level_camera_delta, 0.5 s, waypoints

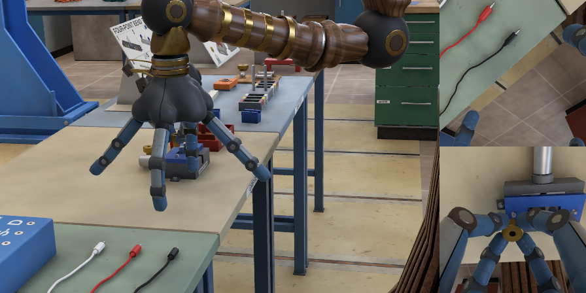R -116 449 1601, -1 100 0, 89 1 47, 21, tips 0 -20 179, 19 0 179, -1 21 179, -21 0 178. L -85 403 1152, 0 100 0, 24 0 97, 162, tips 0 91 179, 144 0 160, 0 -91 179, -146 0 158. Base. Camera 1352, -1 29 96, 100 4 0

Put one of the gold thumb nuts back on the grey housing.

R500520502500500499485t500509496i484499492m501486493r516502491 L500500499500500500501t500500500i503500497m500500500r500500500 B500500500
